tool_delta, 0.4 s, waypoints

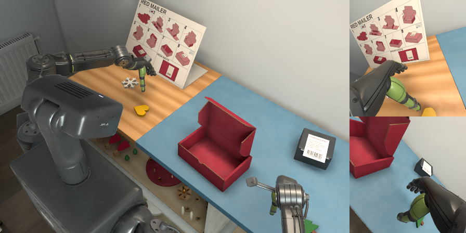R 322 944 552, -1 100 2, 43 -2 90, 75, tips 15 1 124, 21 91 126, 4 92 125, -12 92 122, -27 94 108. L -117 937 1131, 22 97 -9, -34 -1 -94, 96, tips 16 13 123, 21 -105 124, 4 -106 125, -12 -106 122, -27 -101 104. Base. Camera 1893, 0 72 70, 100 0 0

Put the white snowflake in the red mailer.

R429499513501498550501t500499500i500500500m500501500r500500500l500500500 L382448510505474472500t500500500i500500500m500500500r500500500l499497498 B500500500
